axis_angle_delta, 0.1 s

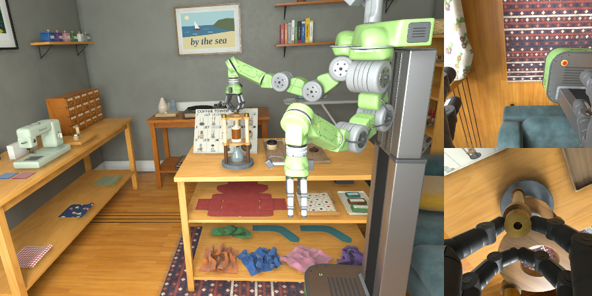R 605 -458 315, 0 0 -100, -93 36 0, 21, tips 18 -18 147, 18 19 147, -18 5 142, -18 -6 142. L 325 476 218, 1 0 -100, 0 -100 0, 126, tips 18 74 147, 18 -74 147, -18 -74 147, -18 74 147. Base. Camera 394 1386 685, 15 -94 -31, -99 -14 -5

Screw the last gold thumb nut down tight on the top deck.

right position: 0.8 -0.7 -0.3; rotation: 0.00 0.00 -1.00 29.5; gripper: 0.6; thumb: 0.0 2.0 -0.8; index: -0.1 -2.9 -1.3; middle: 0.0 -1.4 -0.7; ring: 0.0 1.4 -0.7
left position: 0.1 -0.1 0.0
base: 0.0 0.0 0.0
